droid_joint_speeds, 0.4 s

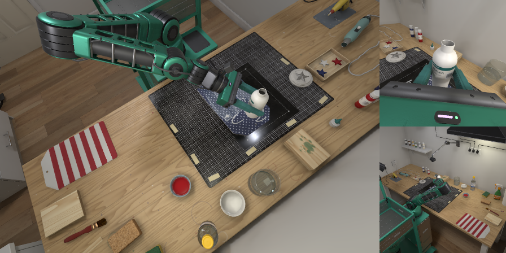R joints 74 56 91 139 9 -19 126, 825 38 146, 73 55 -40, 60 -80 0, 57. Camera 982 -319 775, -36 13 -92, 55 83 -9

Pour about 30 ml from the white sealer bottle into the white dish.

[0.27, 0.08, -0.07, -0.24, 0.02, 0.15, -0.08, 0.59]
